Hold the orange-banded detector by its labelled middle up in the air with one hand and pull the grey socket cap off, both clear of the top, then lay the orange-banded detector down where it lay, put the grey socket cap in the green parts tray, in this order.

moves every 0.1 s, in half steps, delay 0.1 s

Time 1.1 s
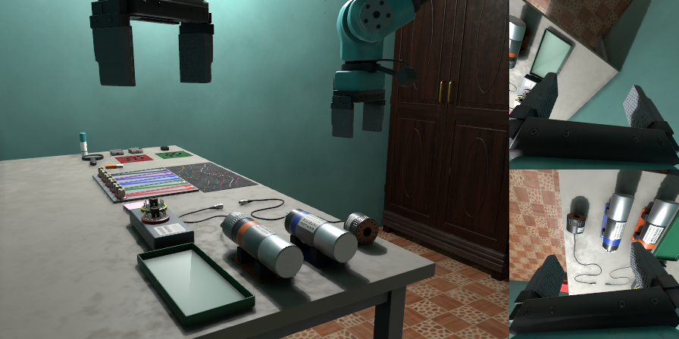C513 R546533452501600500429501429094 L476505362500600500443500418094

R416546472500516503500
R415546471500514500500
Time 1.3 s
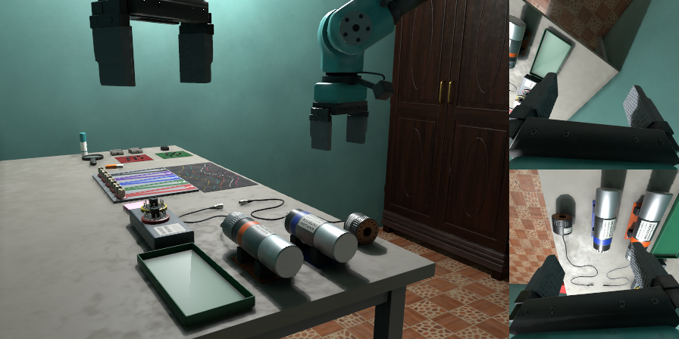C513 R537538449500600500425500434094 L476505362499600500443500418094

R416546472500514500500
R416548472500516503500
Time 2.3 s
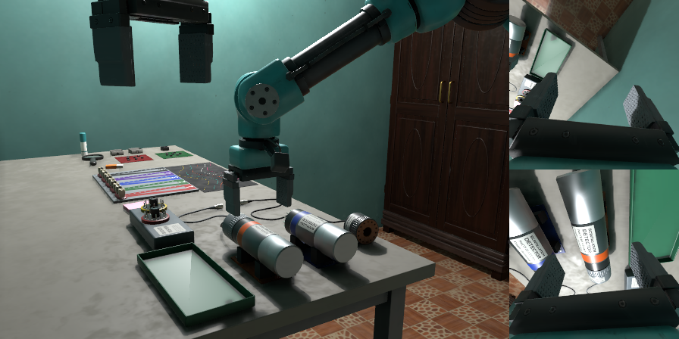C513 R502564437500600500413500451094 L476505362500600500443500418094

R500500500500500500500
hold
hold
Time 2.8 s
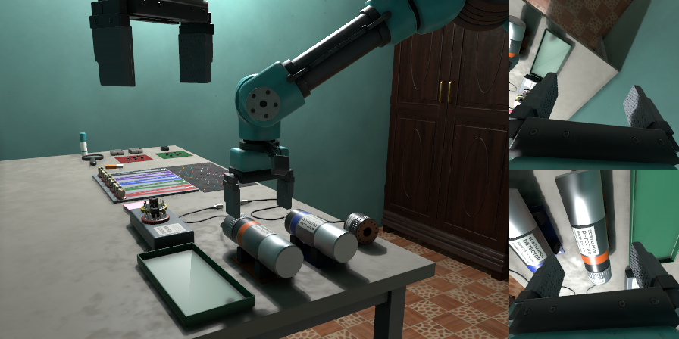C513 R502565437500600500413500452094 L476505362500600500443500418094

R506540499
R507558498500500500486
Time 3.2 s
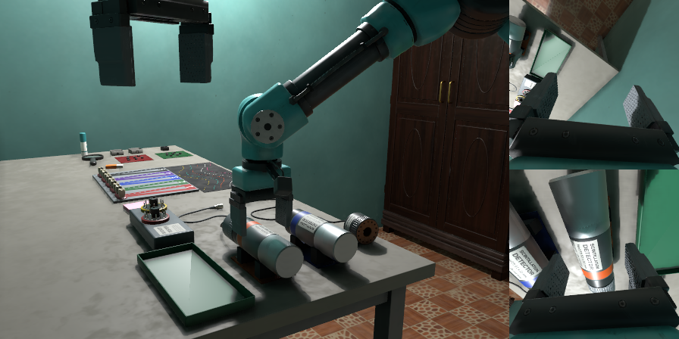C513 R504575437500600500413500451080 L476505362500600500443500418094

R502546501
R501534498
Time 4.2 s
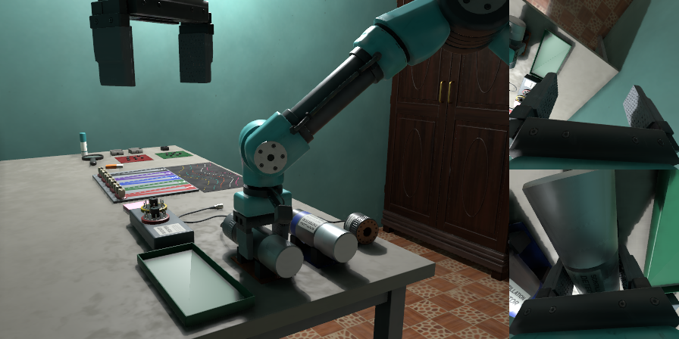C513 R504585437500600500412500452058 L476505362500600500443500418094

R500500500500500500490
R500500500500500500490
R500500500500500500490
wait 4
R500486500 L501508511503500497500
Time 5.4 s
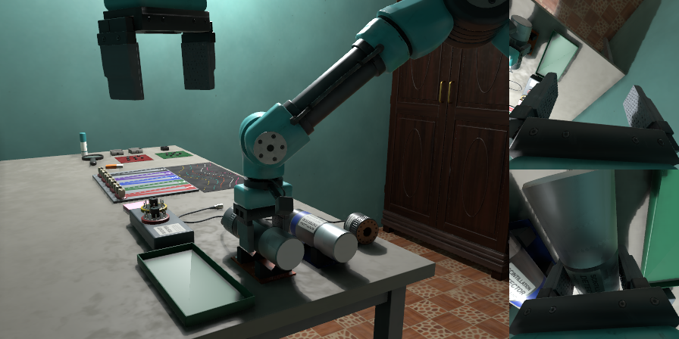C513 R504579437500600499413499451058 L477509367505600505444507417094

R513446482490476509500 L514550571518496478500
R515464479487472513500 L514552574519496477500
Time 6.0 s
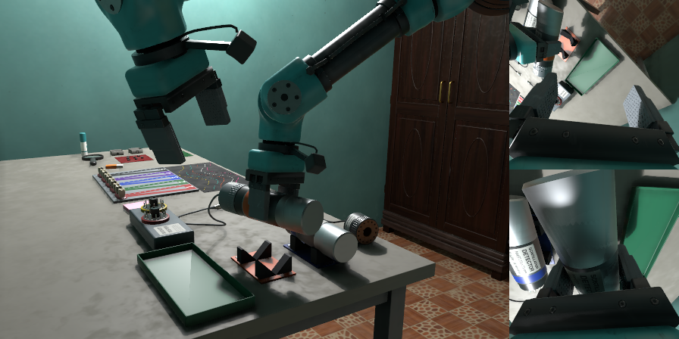C513 R508565431490598485430483430058 L482526391529592525453537420094

R517484480487472513500 L514550574519496477500
R517482480488474511500 L512550573519496477500
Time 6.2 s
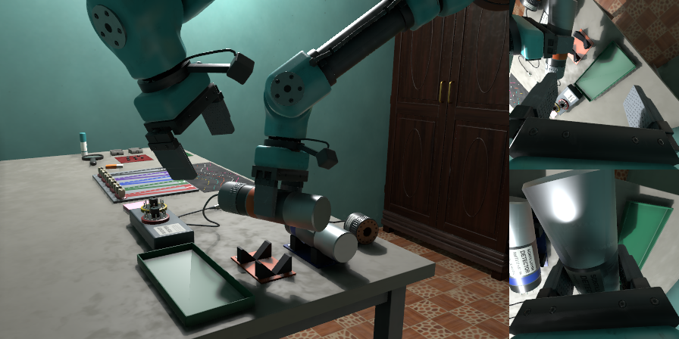C513 R510563428488597479439476424058 L484531400537587533458547422094

R517482480487472510500 L512550573519496477500
R515482482485472511500 L511546569518496478500
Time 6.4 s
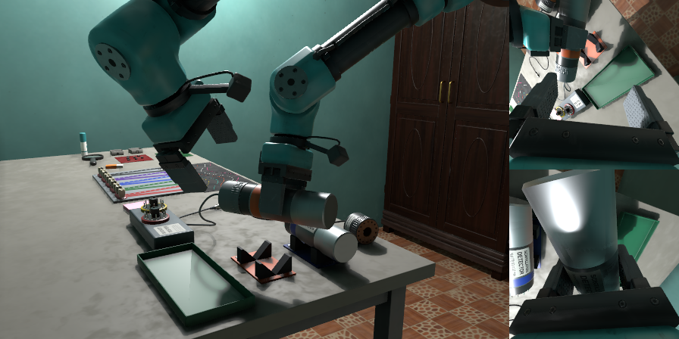C513 R512562426486595473448470420058 L485537408544581539463556425094

R514484483488476511500 L510542563518496481500
R511486486491482508500 L509532546514498486500
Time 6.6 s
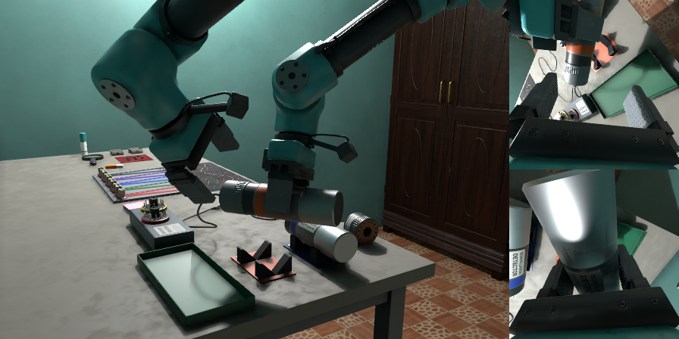C513 R513561424486593466459464417058 L486542416549575545469563429094

R508490491493488505500 L506520531509498489500
R504492495 L503508515
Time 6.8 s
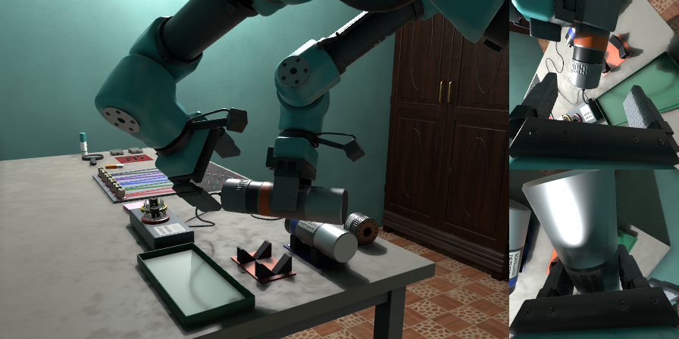C513 R515560422485591462466459415058 L487546421553569549474569432094

R501494498499498502500
L500500500
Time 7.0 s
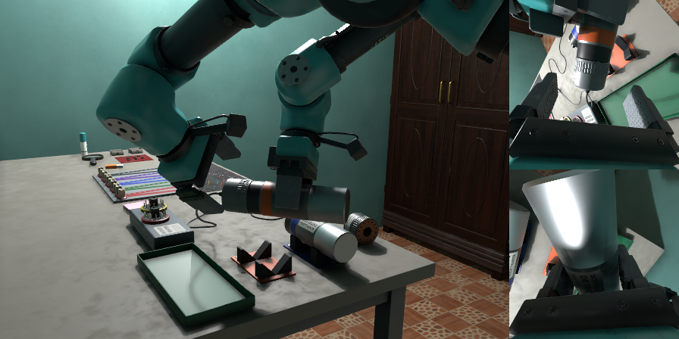C513 R515559421485591461469458415058 L488547423555567551476570433094

hold
L502502501500500500495
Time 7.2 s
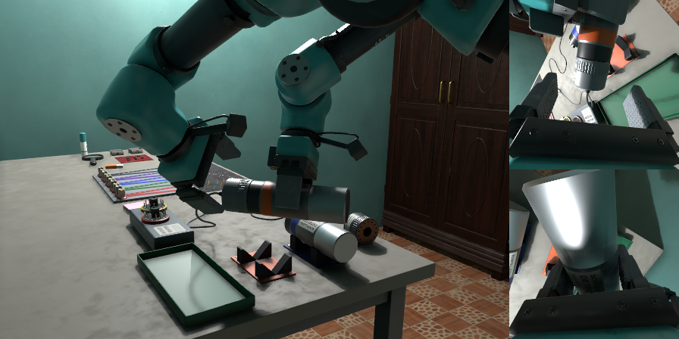C513 R515559421485591460469458415058 L488547423555567551476570433094

L509510510
L518524523500500500487
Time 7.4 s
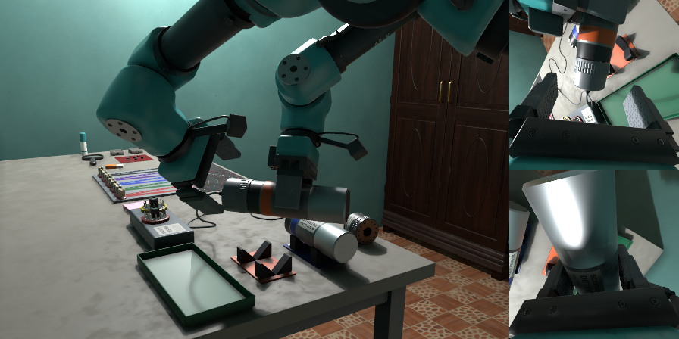C513 R515559421485591460469458415058 L488547423555567551476570433094

L526536535
L529542540500500500497
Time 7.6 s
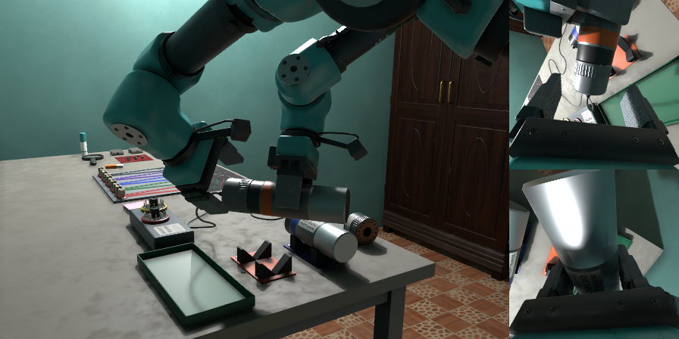C513 R515559421485591460469458415058 L490550426555567551476570433081

L524538533
L516526524
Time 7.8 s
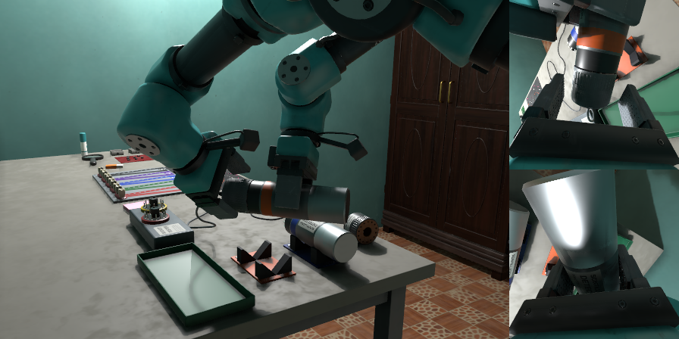C513 R515559421485591460469458415058 L493554430555567551476570433078

L508510512
hold
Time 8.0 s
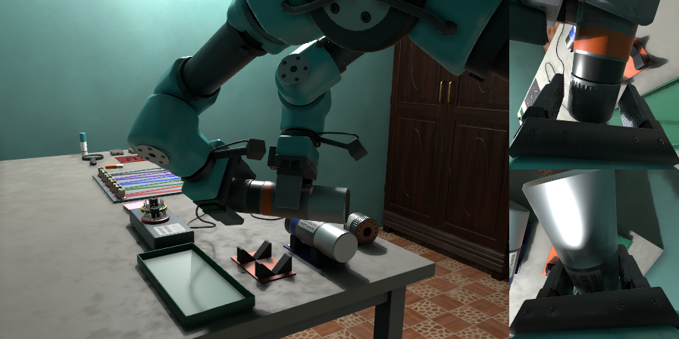C513 R515559421485591460469458415058 L495557433555567551476570433078

hold
L500500500500500500460
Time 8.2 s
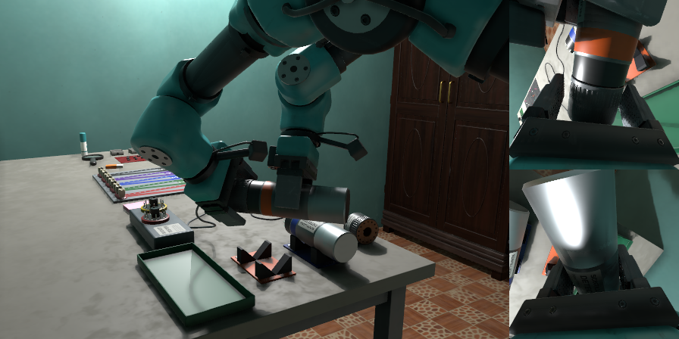C513 R515559421485591460469458415058 L495558433555567551476570433078

L500500500500500500460
L500500500500500500460
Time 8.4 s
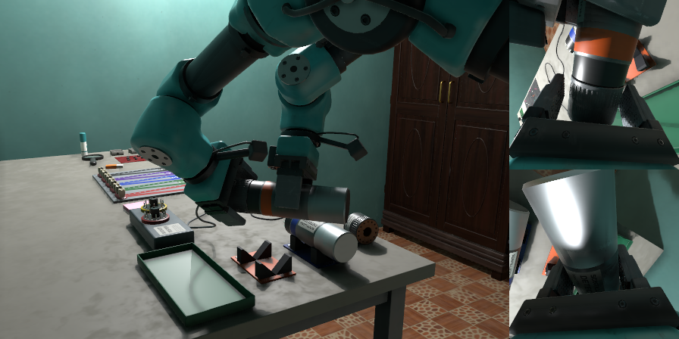C513 R515559421485591460469458415058 L495558433555567551476570433073

L500500500500500500460
L500500500500500500460
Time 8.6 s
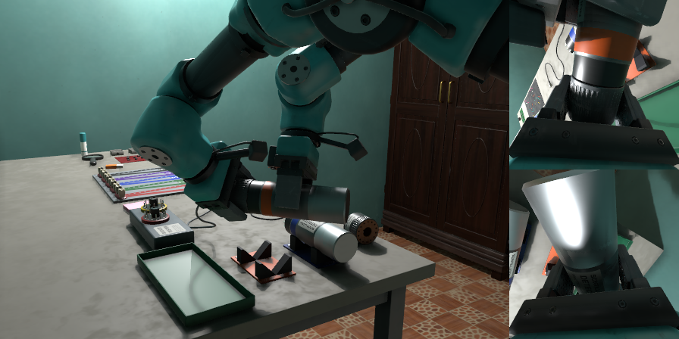C513 R515559421485591460469458415058 L495558433555567551476570433058

L501500498500500500490
L501500498500500500490
L500500500500500500490
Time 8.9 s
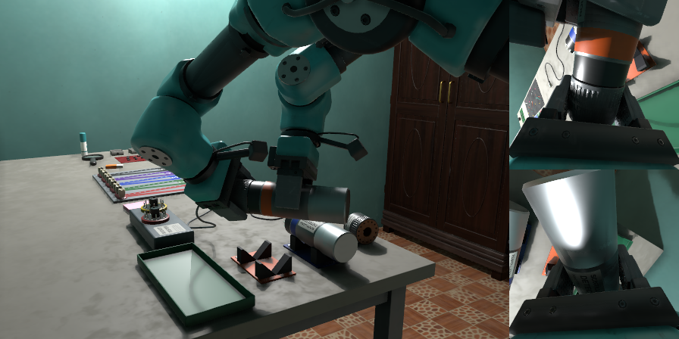C513 R515559421485591460469458415058 L495558433555567551476570433057

hold
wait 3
L494500501
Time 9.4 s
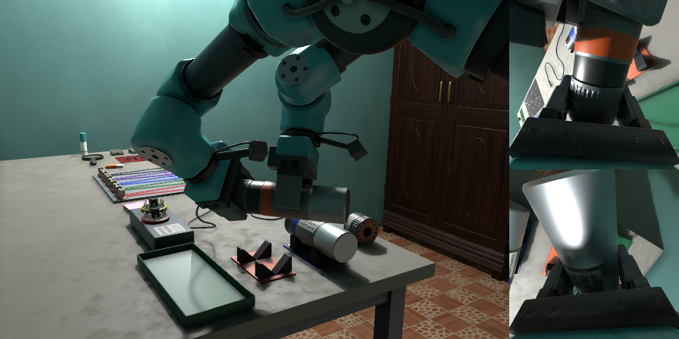C513 R515559421485591460469458415058 L495558433555567551476570433057

L489500504
L486500504
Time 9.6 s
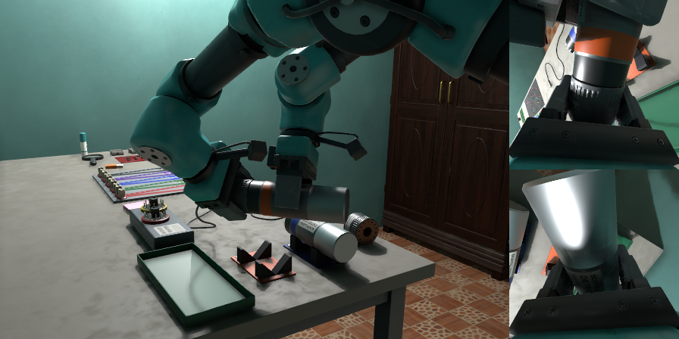C513 R515559421485591460469458415058 L495558434555567551476570433057

L485500503
L482500503
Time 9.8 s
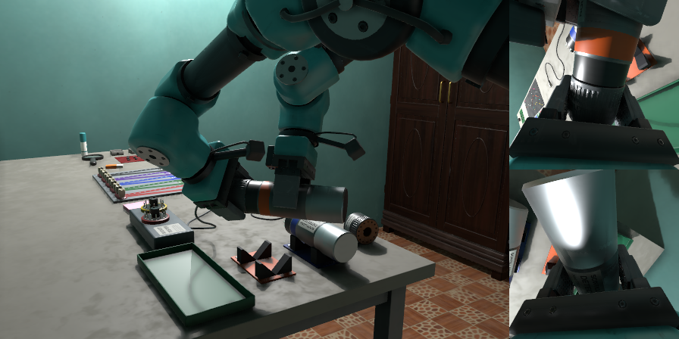C513 R514559422485591460469458415058 L494558434555566550476571433057

L482500503
L482500503
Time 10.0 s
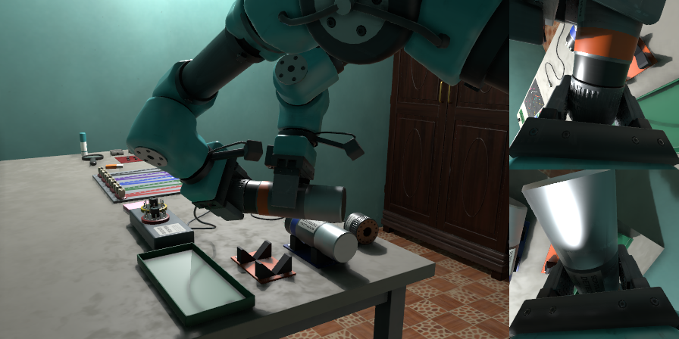C513 R514559422484590460469457415057 L494558434556566550476571433057

L482498503
L479498503
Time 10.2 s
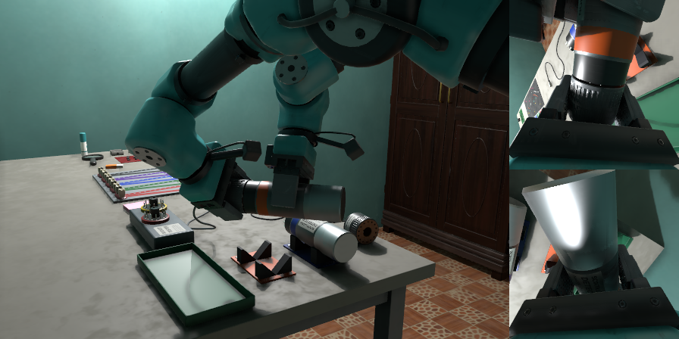C513 R514559422484591461469458415057 L493558434556566550476571433057

L478498505
L475498505
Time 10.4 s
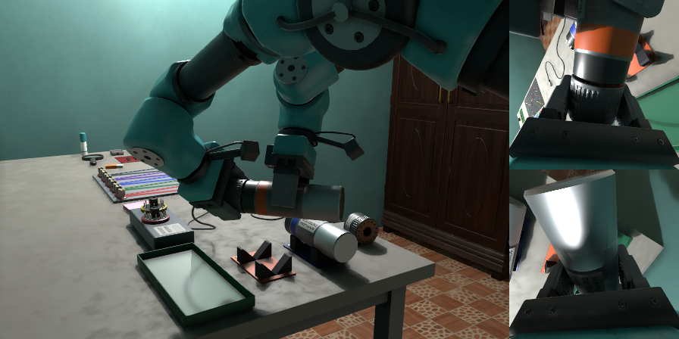C513 R514559422484590460469457415057 L492558435556566550476571433057

L474498507
hold
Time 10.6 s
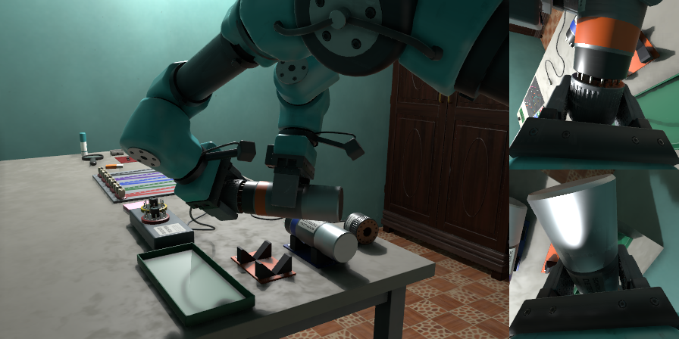C513 R514559422484590461469457415058 L490558435555566551476571433057

L493498502
hold
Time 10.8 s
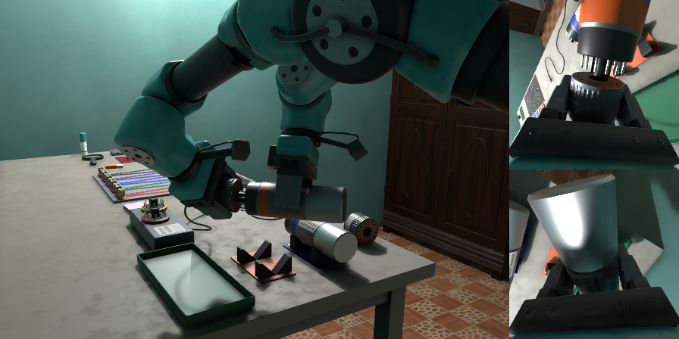C513 R515559421485591460469458415058 L489558436555567551476570433057

hold
L496498502
R499496502 L489500504
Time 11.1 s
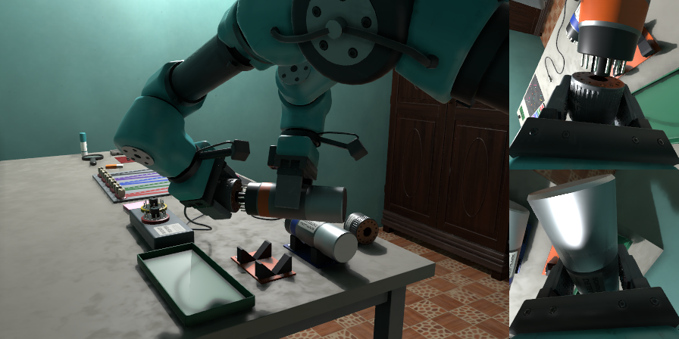C513 R515559421485591460469458415058 L489558436555567551476570433057

R496498505503504497500 L479502503
R495502509505512494500 L469504500
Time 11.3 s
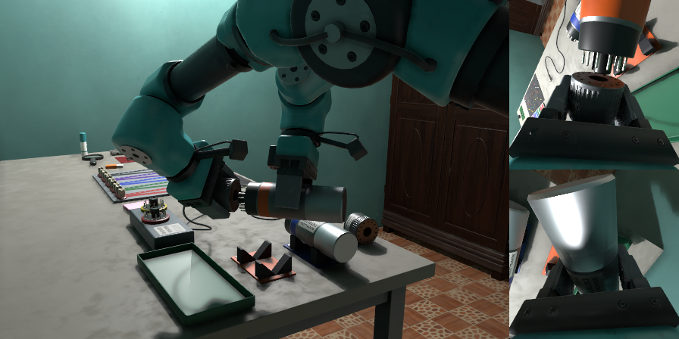C513 R515559421485591460469458415058 L488558436555567551476570433057

R489506514508520494500 L466512488
R485508518512526492500 L466518475
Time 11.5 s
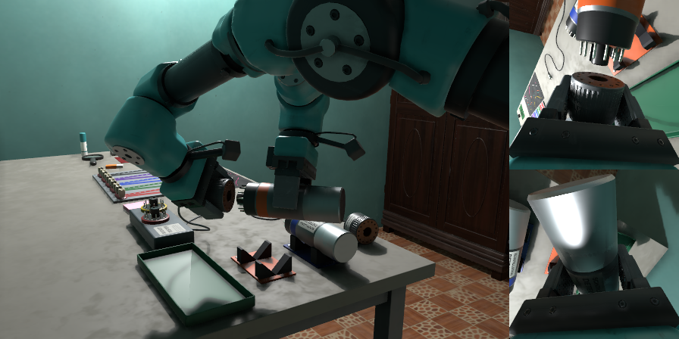C513 R514560422486592463465460415058 L484558436555567550476570433057

R485508521516528490500 L468520466
R485508521516530490500 L473524464
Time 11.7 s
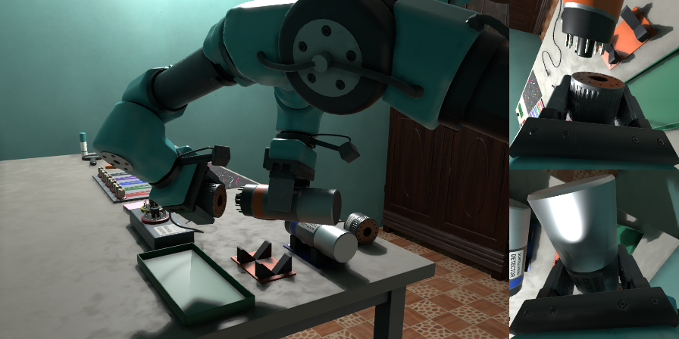C513 R513561424485594468455465418058 L480560433555567551476570433057

R485508521516530490500 L477520468
R484508523516530490500 L483514473
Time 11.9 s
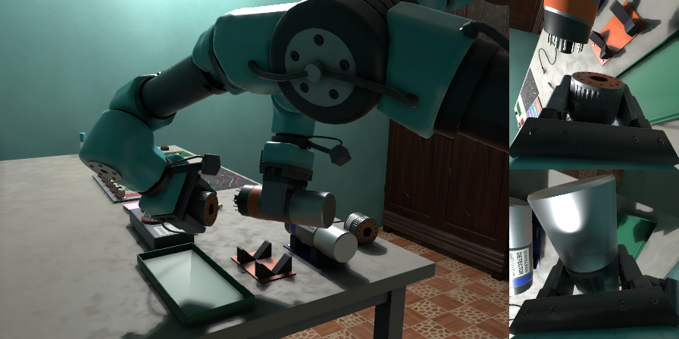C513 R511562426486596476445472421058 L477563429555567551476570433057

R484510523515530489500 L485510480
R485514521515530489500 L490508487
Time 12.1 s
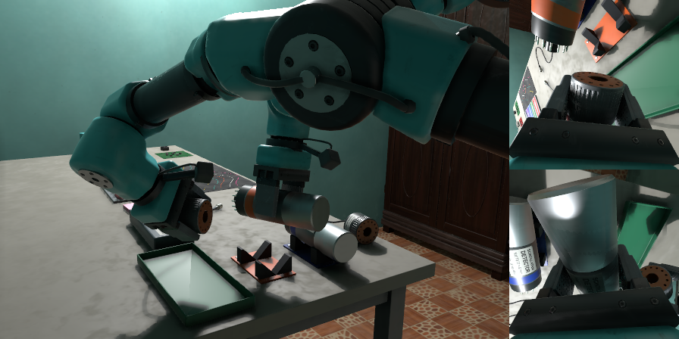C513 R509564429487598483435479427058 L475565426555567551476570433057

R486518523516530490500
R485524521516530490500
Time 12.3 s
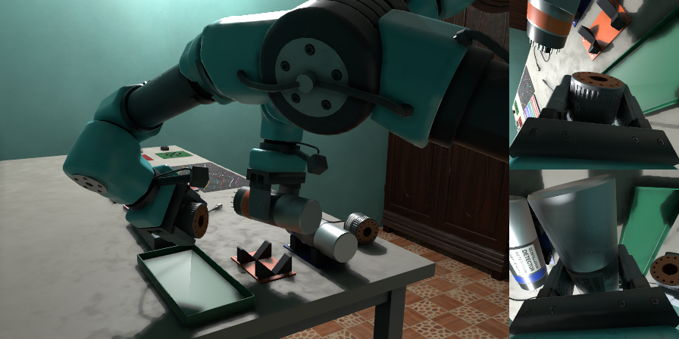C513 R508566431490599490426486434058 L474566425555567551476570433057

R486540520515528489500
R489556517513524490500
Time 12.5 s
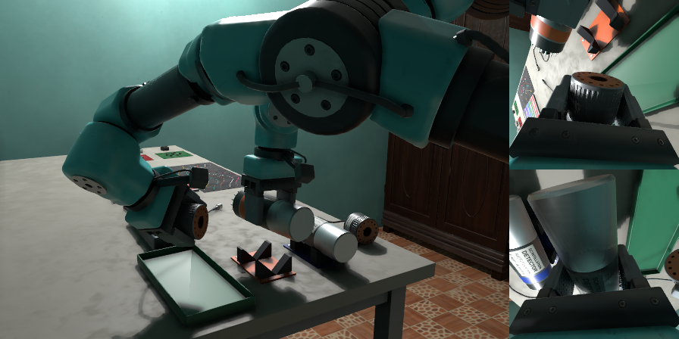C513 R506569434493600497419493442058 L474566425555567551476570433057

R494556511507514495500
R497546503503504500500
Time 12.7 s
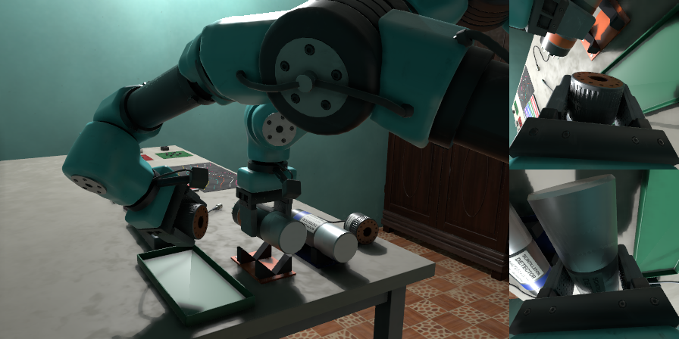C513 R505575436497600502413499450058 L474566425555567551476570433057

R502534501
R500522500500500500500
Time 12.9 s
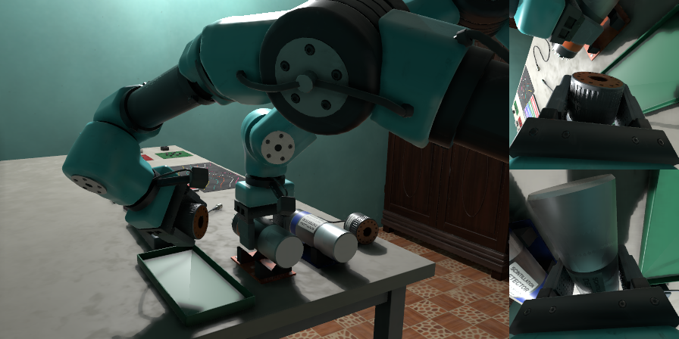C513 R504581436498600503412500452058 L474566425555567551476570433057

R500506500
R501498498
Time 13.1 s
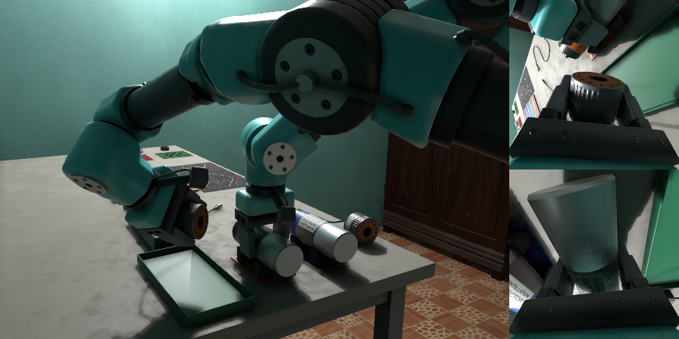C513 R504584436498600504412500452058 L474566425555567551476570433057

hold
hold
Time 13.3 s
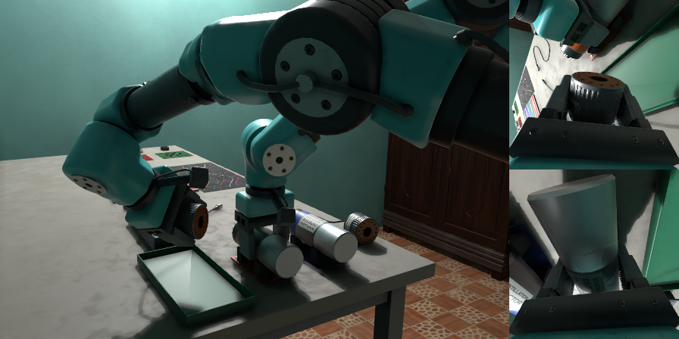C513 R504584436498600503412500452058 L474566425555567551476570433057

R500502500500500500518
hold
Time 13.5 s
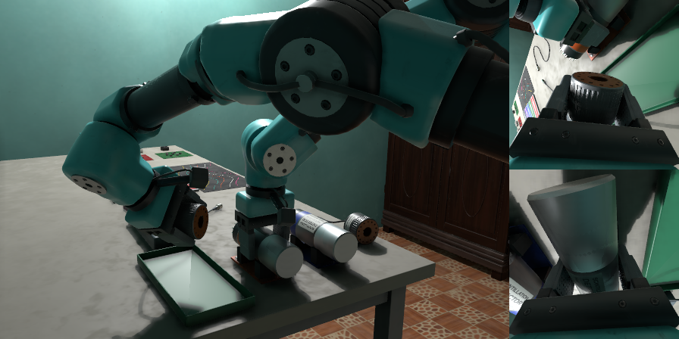C513 R504584436498600503412500452058 L474566425555567551476570433057

hold
hold
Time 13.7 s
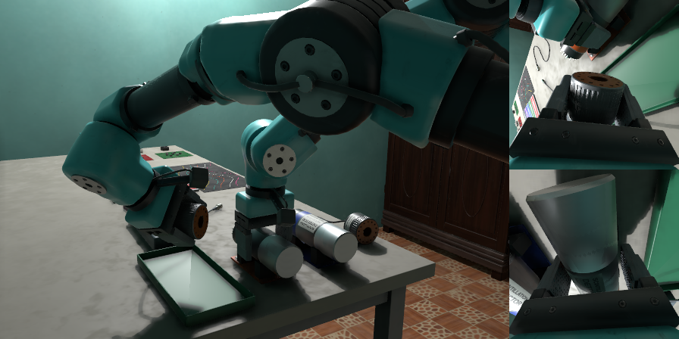C513 R504584436498600503412500452074 L474566425555567551476570433057

hold
R500500500
R500492500500500500503 L500500500499500502500
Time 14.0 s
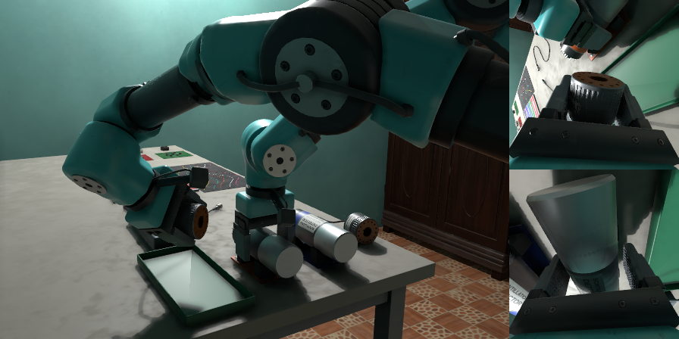C513 R504584436498600503412500452076 L474566425555567551476570433057

R500478500 L498504499493498502500
R502458501500500500512 L501508498485498503500
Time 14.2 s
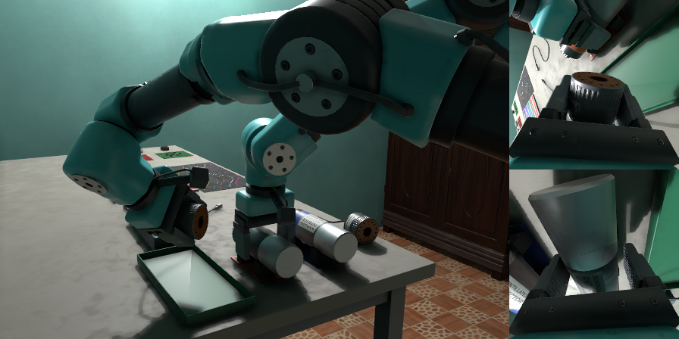C513 R504583436498600503412500452079 L474566425554568550476570432057

R503436503 L501512498476496506500
R514424511500500500506 L500514500472494508500
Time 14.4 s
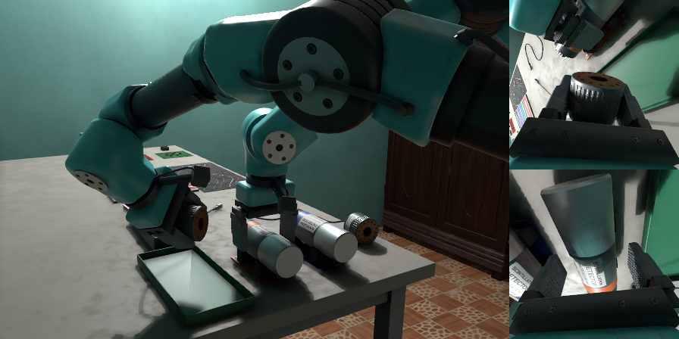C513 R505577436498600503412500452088 L474567425553572546476564427057

R534430528498500499500 L501516498470494509500
R551444545497500497500 L501518498468496510500
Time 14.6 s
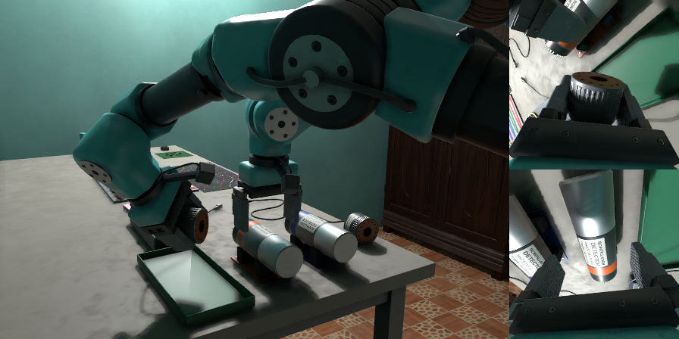C513 R507569438497600503412499452093 L474569424549578539476555420057

R560462553497500497500 L501516498468496510500
R563472555497500497500 L501518498468494510500
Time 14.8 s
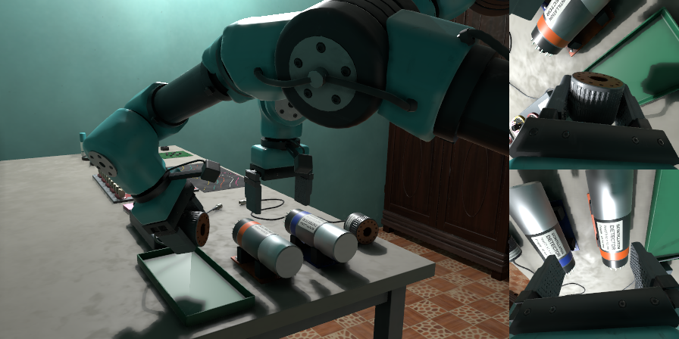C513 R513563444498600502412499452093 L474571424545584529475544414057

R563480552497500497500 L501516498470494509500
R554484545 L500518497468494507500
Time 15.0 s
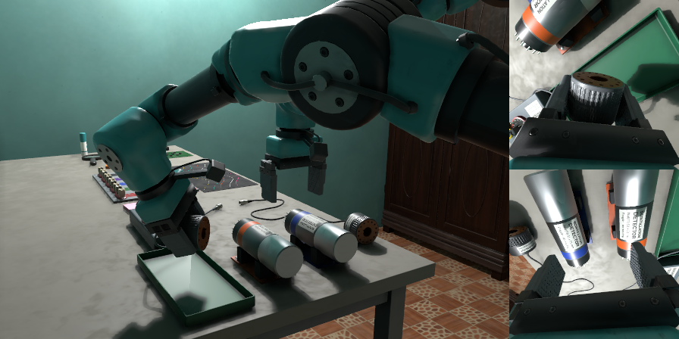C513 R520561450499600501412500452093 L474573424542589520476532408057

R537488533498500499500 L500520497467494509500
R520492519 L504528498468496510500
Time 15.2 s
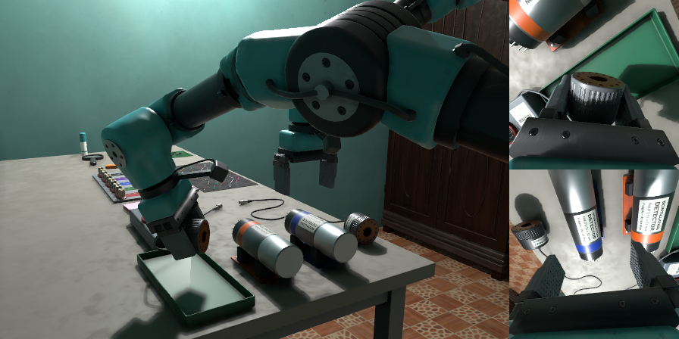C513 R525559454499600500412499452093 L474575424539592510478520405057

R509498508 L503538497470496509500
L501544498478496505500
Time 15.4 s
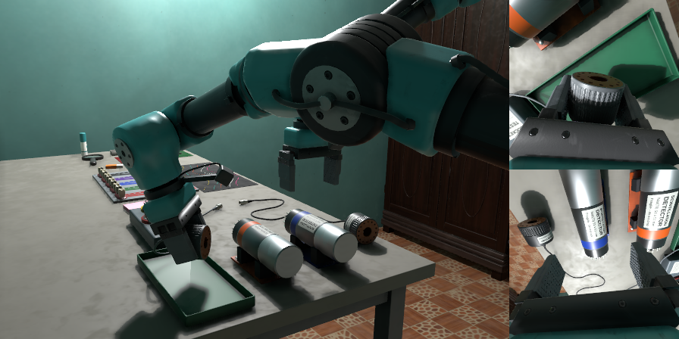C513 R527558456499600500412499452093 L475578423535594500479508403057

L500542500490498502500
L500534500
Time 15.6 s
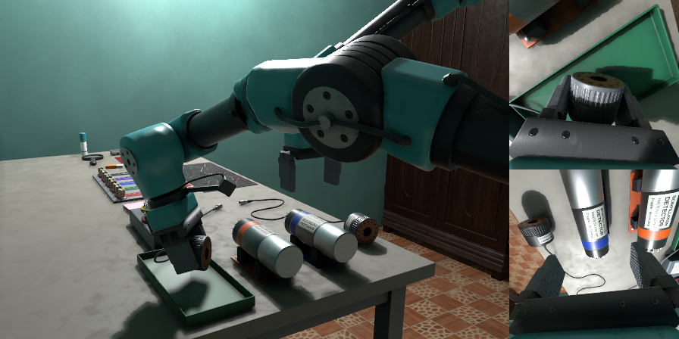C513 R527558456500600500412500452093 L475583423534594493480500402057

R500500500 L500526500
L500516500
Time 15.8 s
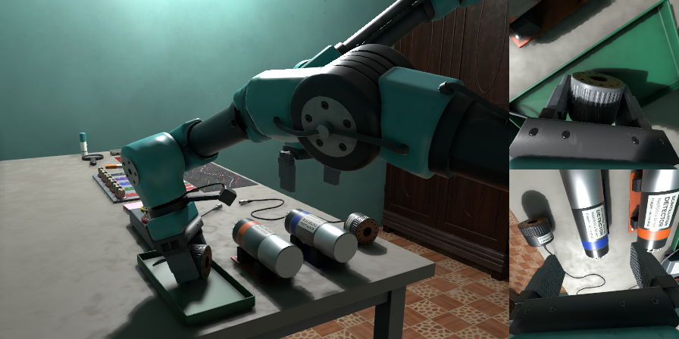C513 R527558456500600500412500452093 L475586423534594493480500402057

hold
hold
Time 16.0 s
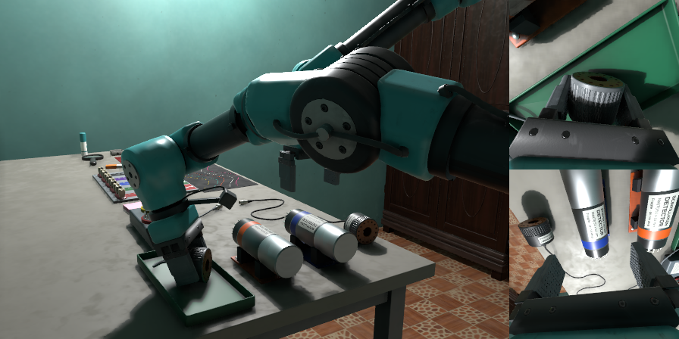C513 R527558456500600500412500452093 L474587423534594493480500402057

L500500500
R500500500
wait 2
L500500500500500500518
hold
